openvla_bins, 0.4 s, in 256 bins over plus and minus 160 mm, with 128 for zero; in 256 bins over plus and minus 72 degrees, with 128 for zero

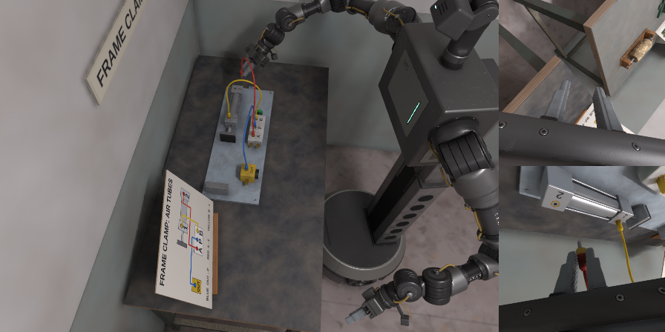R -25 -423 1671, -62 68 38, 54 73 -42, 13. L 324 481 1175, -68 62 39, -52 -3 -85, 34. Base. Camera 1389, 0 -53 -85

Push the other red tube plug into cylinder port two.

115 135 159 126 130 130 0 128 128 128 128 128 128 79 128 128 128
